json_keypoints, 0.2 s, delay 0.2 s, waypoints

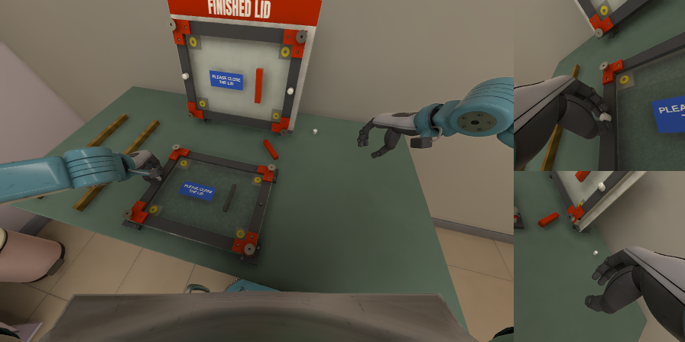R 492 -321 139, 0 0 -100, 95 30 -1, 30, tips 15 24 124, 24 70 125, 7 69 126. L 457 318 45, 1 0 -100, -97 -26 -1, 17, tips 15 -31 124, 24 -62 125, 7 -63 125. Base. Head 0 55. Camera 161 0 500, 57 0 -82, 0 -100 0
{"right": {"points": [492.5, -320.5, 259.0, 468.1, -328.3, 139.2, 515.9, -313.3, 138.9], "thumb": [14.5, 24.2, 124.2], "index": [23.8, 69.7, 125.4], "middle": [6.6, 69.1, 125.7]}, "left": {"points": [455.9, 318.3, 165.2, 439.0, 313.1, 45.1, 474.3, 322.6, 45.3], "thumb": [15.1, -30.9, 124.4], "index": [24.2, -62.2, 125.3], "middle": [6.8, -62.7, 125.4]}, "base": [0.0, 0.0, 0.000], "head": [-0.001, 0.961]}

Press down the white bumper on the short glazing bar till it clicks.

{"right": {"points": [492.7, -320.7, 258.6, 468.2, -328.6, 138.7, 516.1, -313.5, 138.5], "thumb": [13.9, 23.8, 124.2], "index": [23.8, 69.6, 125.4], "middle": [6.7, 69.0, 125.8]}, "left": {"points": [456.4, 317.9, 167.5, 438.1, 313.0, 47.5, 475.2, 322.9, 47.6], "thumb": [15.3, -31.2, 124.4], "index": [24.2, -63.6, 125.2], "middle": [6.8, -64.2, 125.4]}, "base": [0.1, 0.1, 0.000], "head": [0.001, 0.961]}
